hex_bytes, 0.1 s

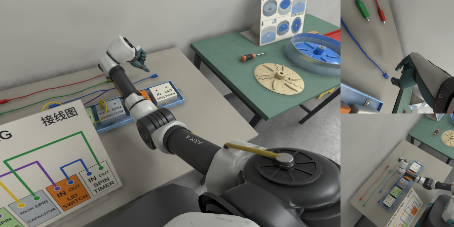R -103 488 641, 58 79 22, -46 9 88, 12, tips 15 27 125, 15 66 126, 6 43 74, -10 40 66, -21 39 59. Base. Camera 557, 3 80 60, 100 -3 0

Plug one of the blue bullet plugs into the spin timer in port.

800805873800800800E0E800800800800800800800800800800800800800800800800800800
